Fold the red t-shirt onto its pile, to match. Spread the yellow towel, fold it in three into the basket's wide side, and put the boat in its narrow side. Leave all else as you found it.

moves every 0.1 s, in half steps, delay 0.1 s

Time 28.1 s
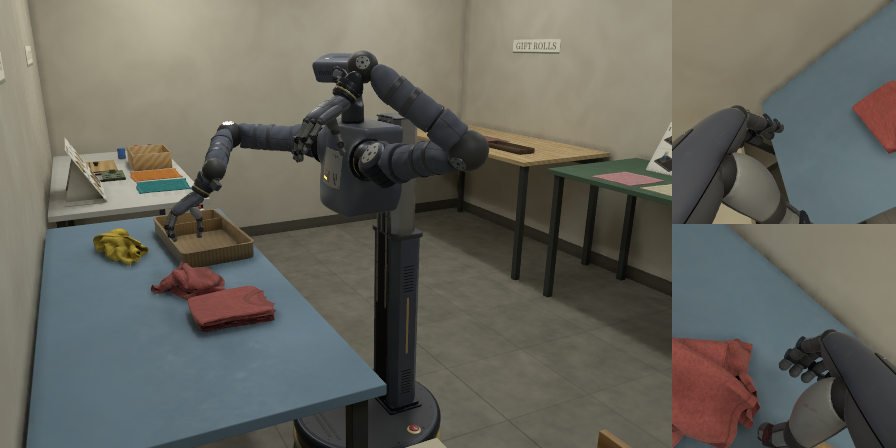C517 R379646687500600500409500459060t515509625i521584625m504585625r488585622l472587609e402582778 L487566595500600500591500542096t515512623i521394624m504394625r487393622l472396602e573565588

R503502500t500503500i500497501m500497500r500497500l500497500
R513526505t500504500m500499500e500506503
R522552510t501514499i500491500m500496500r500495500l500495500e500518506
R526564514t500504500i500496500m500495500e500528503
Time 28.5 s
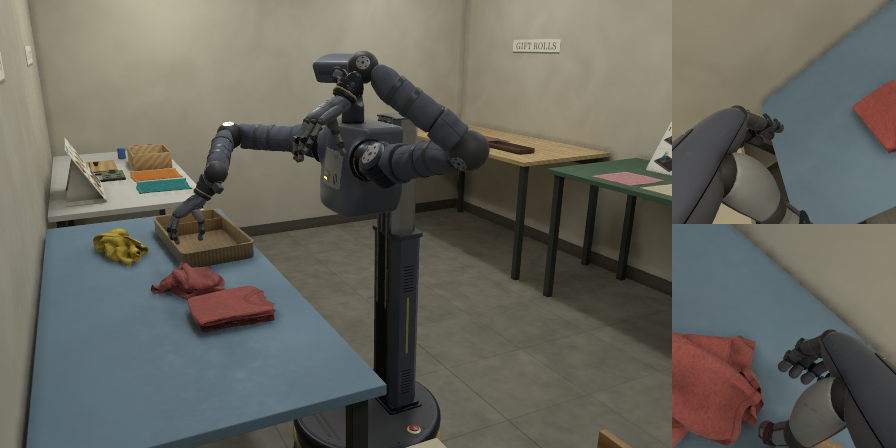C517 R382652688500600500409500459053t515514625i521580626m504583625r488582622l472583609e402584778 L487566595500600500591500542096t515512623i521394624m504394625r487393622l472396602e573564588

R528564513t500505499i500497499m500497499r500494500l500494500
R528562513t501516497i500490499m500492499l500496500
R526562511t500501500i500499500m500499500
R515556508t500512498i500493499m500496500
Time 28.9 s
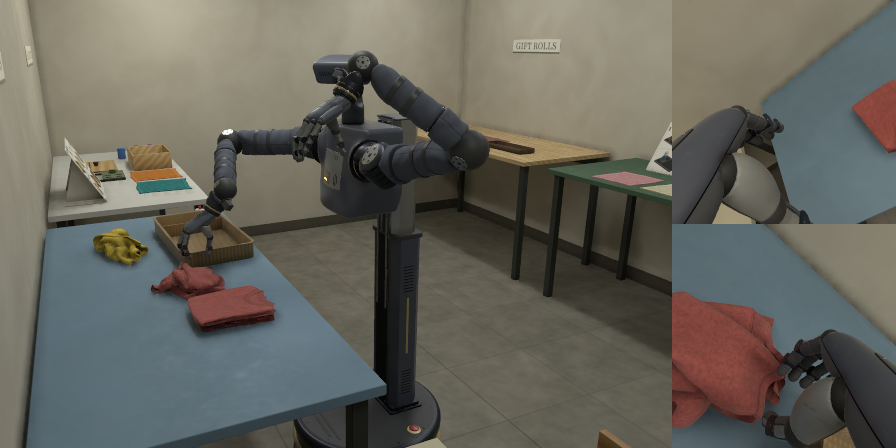C517 R388666691500600500409500459032t516527623i521572625m504576625r488576622l472578609e402591778 L487566595500600500591500542096t515512623i521394624m504394625r487393622l472396602e573564588

R506548503t499491501i500503500m500500501
R500546500
R500542500i500504501
R500530500
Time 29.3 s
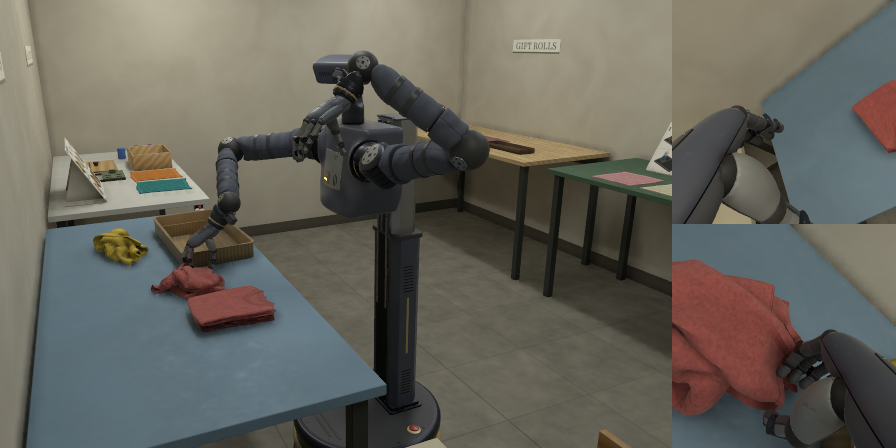C517 R388676691500600500409500459041t515519624i521575625m504576626r488576622l472578609e402597776 L487566595500600500591500542096t515512623i521394624m504394625r487393622l472396602e573564588

R500518500
R500514500
R501512501
hold
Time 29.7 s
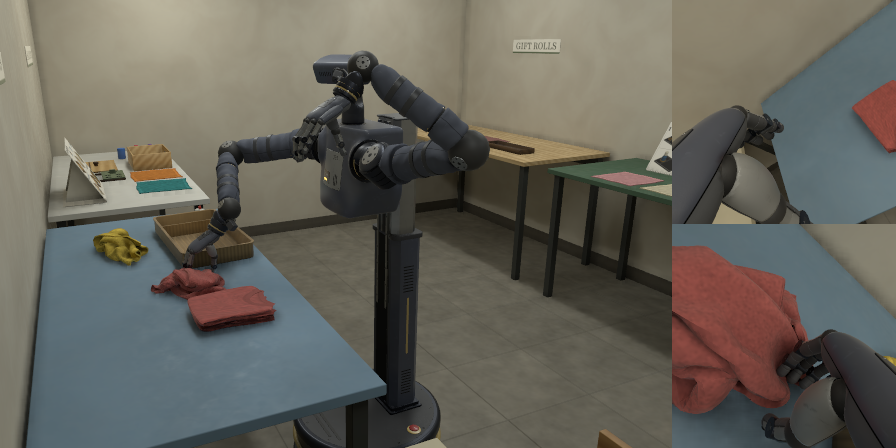C517 R388679691500600500409500459042t515518624i521575625m504576626r488576622l472578609e402599776 L487566595500600500591500542096t515512623i521394624m504394625r487393622l472396602e573564588

R500504503500500500500
hold
R500504500
hold
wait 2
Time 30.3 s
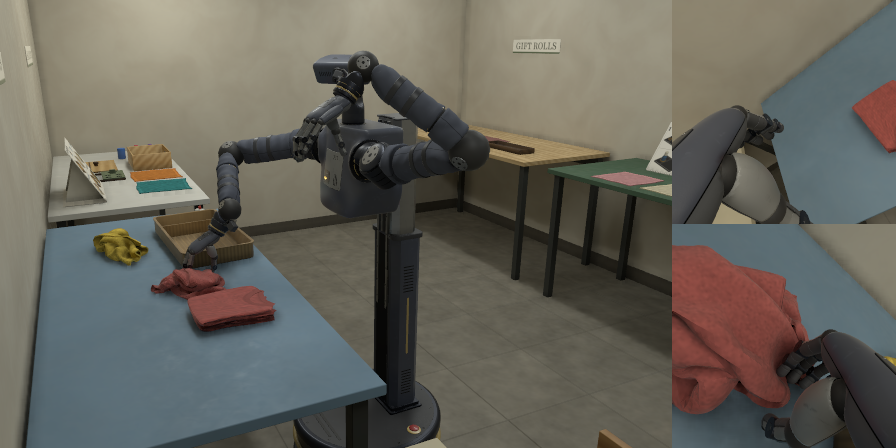C517 R388679691499600500409499459042t515518624i521575625m504576625r488576622l472578609e402599776 L488566595500600500591500542096t515512623i521394624m504394625r487393622l472396602e573564588

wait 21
Rt500501500m500499499r500499500
Rt500505500i500495500m500494499r500495500l500495500
Rm500495500
Rm500496500r500495500
Rt500504500i500495500m500496500r500495500l500495500
Ri500495500m500495500r500495500l500495500
